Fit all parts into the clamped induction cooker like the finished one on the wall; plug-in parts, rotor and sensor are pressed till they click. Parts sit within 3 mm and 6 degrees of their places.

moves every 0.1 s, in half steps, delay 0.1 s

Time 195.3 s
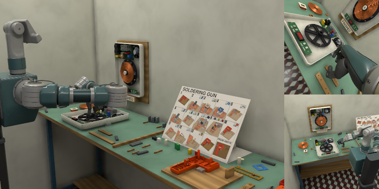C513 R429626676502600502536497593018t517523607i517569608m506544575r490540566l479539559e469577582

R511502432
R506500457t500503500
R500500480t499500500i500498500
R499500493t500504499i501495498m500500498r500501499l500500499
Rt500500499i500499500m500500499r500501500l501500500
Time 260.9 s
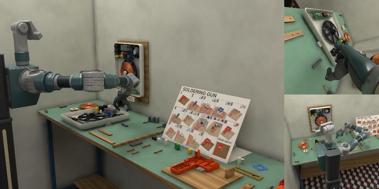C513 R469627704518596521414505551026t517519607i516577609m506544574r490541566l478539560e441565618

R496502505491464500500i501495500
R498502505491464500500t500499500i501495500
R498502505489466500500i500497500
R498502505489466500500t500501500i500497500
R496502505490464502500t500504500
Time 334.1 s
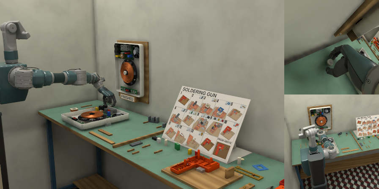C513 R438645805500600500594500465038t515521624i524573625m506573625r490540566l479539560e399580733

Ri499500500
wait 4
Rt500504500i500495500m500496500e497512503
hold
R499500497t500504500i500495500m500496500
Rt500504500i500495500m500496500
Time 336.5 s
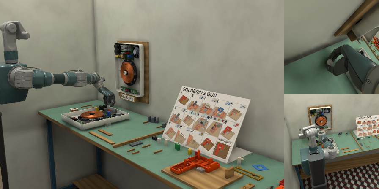C513 R438645805500600500594500465019t515528624i524562626m506563625r490540560l479540554e399582732

R496500498r500501497l500501498
hold
hold
R498492499r499501499l500501499
R498478499
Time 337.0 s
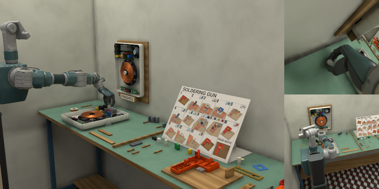C513 R438644805500600500594500465019t515528624i524562626m506562625r490541557l479541552e399582732

R497452497
R494424493r500501499
R488416473502498501500
R479430438504494502500
R475458410505492502500t502512497
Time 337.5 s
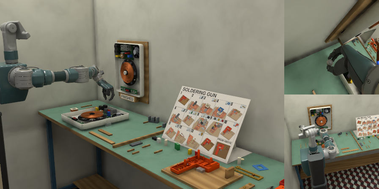C513 R436628799500600502594501467019t515528624i524562626m506562625r490543556l478542551e408573723

R472480396505490504500t502513497i499492498m499494498
R469494394505490504500t502514496i499491497
R467500393505490504500
R464502394505490504500
R467502393505492504500
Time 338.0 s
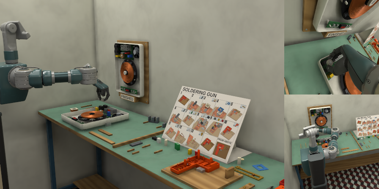C513 R429625772497600507597505475018t515529624i524562626m505562625r490543556l478542551e421572693

R467502393505492504500
R467502393506490505500
R467502393506490505500
R469502394505490504500
R469502398505490504500
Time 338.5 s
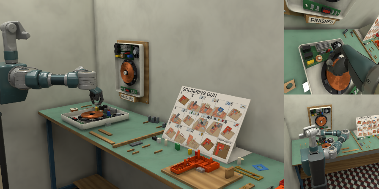C513 R421626744493599512598509484018t515529624i525562626m505562625r490543556l478542551e422573662

R471506408505492504500
R477512428503494503500
R487520461
R493518486499498502500
R496510498
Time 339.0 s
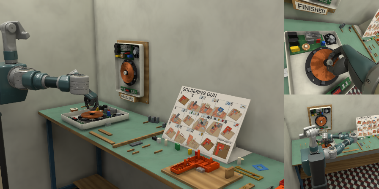C513 R417629729489598515599512489018t515529624i525562626m505562625r490543556l478542551e418574644

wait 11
R497500501
hold
hold
hold
R504506502501502498500
R508512501502502496500
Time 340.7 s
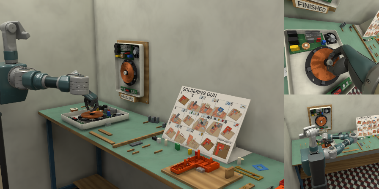C513 R417630729490598515599512488018t515529624i525562626m505562625r490543556l478542551e417575644

R505510502
R500504500
hold
hold
R497504501
R497508501
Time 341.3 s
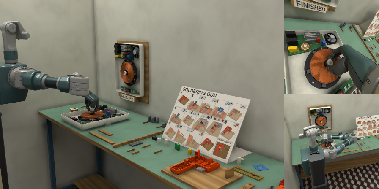C513 R418632729491598515599511488018t515529624i525562626m505562625r490543556l478542551e417575644

R497508501
hold
R498502499i498490497m501494498
R499502497
R499502497499500497500
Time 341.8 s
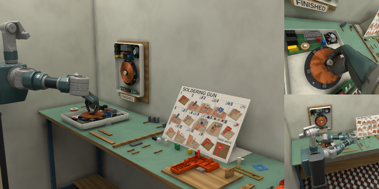C513 R419633729491598515599511488018t515529624i525562626m506562625r490543556l478542551e417576644

R499502497495500496500
R497500503489500491500
R495500506483500488500
R494504508482500487500
R492506507485500489500
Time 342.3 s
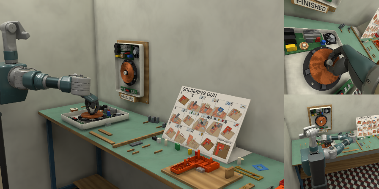C513 R419634729497600507599504488018t515528624i525561626m507561625r490543556l478542551e420576651

R494504504490500493500
R495502502
hold
hold
Rt501508499i499496499m500498499
Rt501500500i500499500m500499500
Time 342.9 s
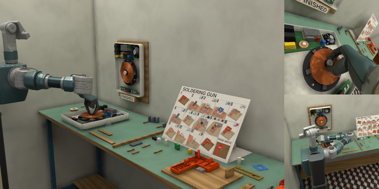C513 R418634729502600501599498487018t515528624i524561626m507561625r490543556l478542551e421577655

Rt500499500i500501500m500501500
Rt500498500i500502500m500502500
Rt500498500i500502500m500503500
Rt500498500i500503500m500503501
Rt500495500i500508500m500509501r500500503l500499502
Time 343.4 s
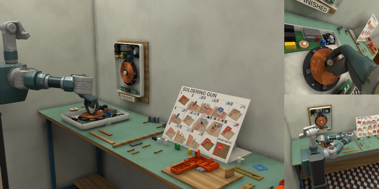C513 R418634729501600501599499488023t515525624i525564626m507563624r490543556l478542551e421577655

Rt500497500i499507500m500510501r500499504l501498505
Rm500511501r500498507l500499504
Rm500502500
Rr500501503l500500502
Rm500497500r500500502
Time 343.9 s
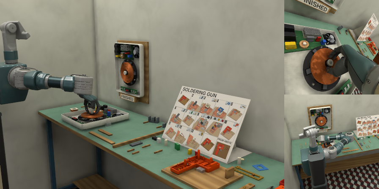C513 R418634729501600501599499488035t514522624i524571626m507573625r490541563l478540556e421577655

R497496501r500500502
Rr500499503l500500502
Rr500500502
Rr500500501
hold
Rl501499501
hold
R498492499
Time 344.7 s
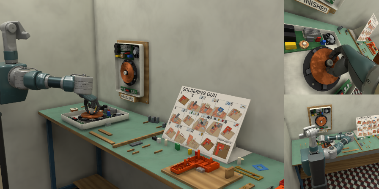C513 R418634729501600501599499488034t514522624i524571626m507571625r490541566l479539559e421577655

R498478499
R496470498
R496472498499500502500
R496482498
R498490499
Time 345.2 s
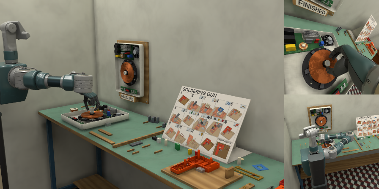C513 R418628729500600500599500487034t514522624i524571626m507571625r490541566l479539560e421574654

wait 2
R497500501
Rt505502500i500504500m500501500
Rt529516498i501518500m500512503r500498505l500500501
Rt548536485i502545491m500535503r498509534l500500514
Rt547554469i503560477m499563490r493551554l492521540
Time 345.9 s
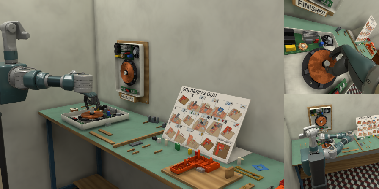C513 R418628729500600500599500488036t532529625i524583626m507578628r490539570l479539560e421574654

Rt521562457i501548475m498561480r493595532l481564537
Rt495550462i501527480m498544475r495589502l480580511
Rt486528478i500512489r499552482l487558490
Rt493507495i499502499m499507494l497522488
Rt498494506i493479518m499481514r500495503
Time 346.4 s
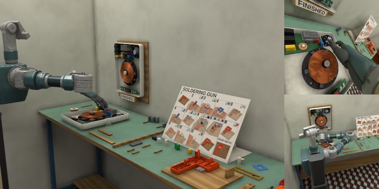C513 R418628729500600500599500488030t560601575i527642598m505650605r483637605l459616592e421574654

Rt494479513i490445530m499432520r502456516l503479511
Rt482466512i493419523m501401488r505414496l511443508
Rt469457501i497429508m502420458r506415460l517426479
Rt471463493m503461451r505449447l514446462
Rt480476492l509479462
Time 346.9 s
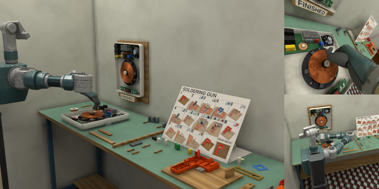C513 R418628729500600500599500488000t537562587i516558627m505548590r489544589l471547588e421574654

Rt491491496i501495499
Rt497498498m500499498r500500497
R497502501t498498499i500498499l501500498
R497510501i500498499e499496502
R497516501i500499500
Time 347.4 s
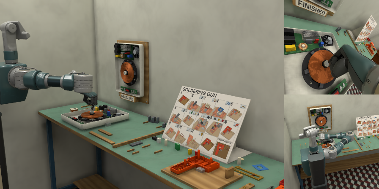C513 R418629729500600500599500488000t522545581i517548624m506544574r490540567l478539560e421574654

R497518501i500499500
R498520499
R498522499i499500500
R496532500i500502501
R494538499
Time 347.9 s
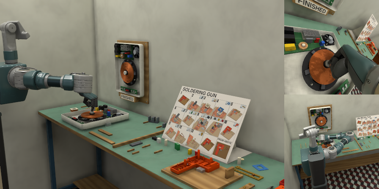C513 R419632729502600501599499487000t521544581i518545624m506544574r490540567l478539560e421575654

R494540499
Ri499503501
R491540500495500506500
hold
Rt500501500i499505502
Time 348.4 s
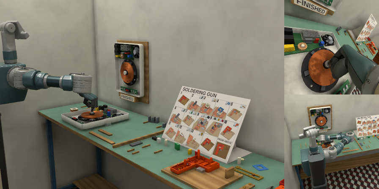C513 R419632729502600502599498486000t521543581i518543623m506544574r490540567l478539560e420575654

R491528500i499506502
R490510502
R492480499i499507502
R493440492i499507502
R495414482i499505501
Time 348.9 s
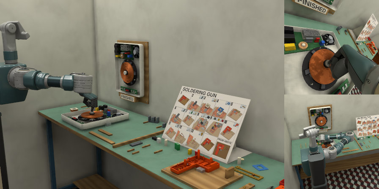C513 R418629729500600500599500487000t521544581i517547624m506544574r490540567l478539560e420573654

R493416471i499502501
R495436472
R496456479i500501500e491476472
R496474489i500499500e494480484
Re497490492
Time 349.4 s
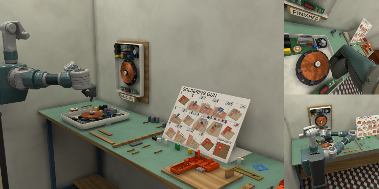C513 R418612723500600500599500487000t521544581i517549625m506544574r490540566l478539560e418566647

Ri500499500
hold
R498500499
hold
hold
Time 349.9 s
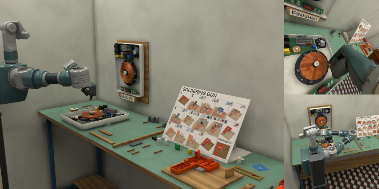C513 R418612722500600500599500487000t521544581i517548624m506544574r490540566l478539560e418565647

hold
hold
hold
hold
hold
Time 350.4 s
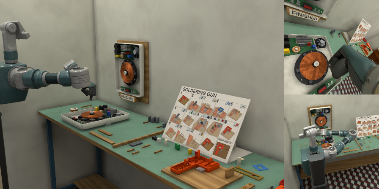C513 R418612722500600500599500487000t521544581i517548624m506544574r490540566l478539560e418565647

done
